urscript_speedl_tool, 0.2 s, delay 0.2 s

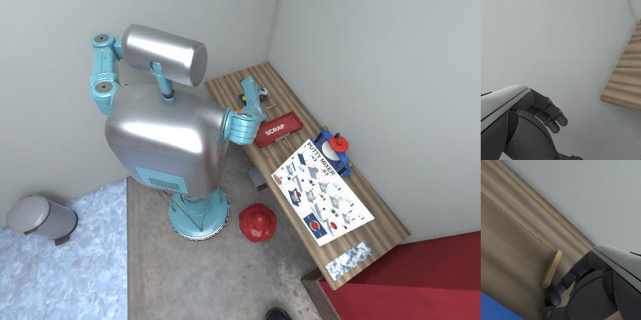R 213 1091 1003, 2 100 1, 92 -2 38, 10, tips 15 29 124, 16 64 126, 6 43 74. L -226 829 909, 0 100 3, 7 3 -100, 46, tips 16 -16 125, 22 -77 125, 4 -77 125. Base. Camera 1107, 7 88 46, 100 -8 0

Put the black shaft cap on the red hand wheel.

speedl(in_tool([0.000, 0.000, 0.000, 0.00, 0.00, 0.00]), a=5) # right
rq_move(244) # right
set_thumb([0.000, -0.010, -0.005]) # right
set_index([0.000, 0.008, 0.001]) # right
set_middle([0.000, 0.000, 0.000]) # right
speedl(in_tool([0.000, 0.000, 0.000, 0.00, 0.00, 0.00]), a=5) # left
rq_move(132) # left
set_thumb([0.000, 0.000, 0.000]) # left
set_index([0.000, 0.000, 0.000]) # left
set_middle([0.000, 0.000, 0.000]) # left
set_base([0.000, 0.000, 0.00])
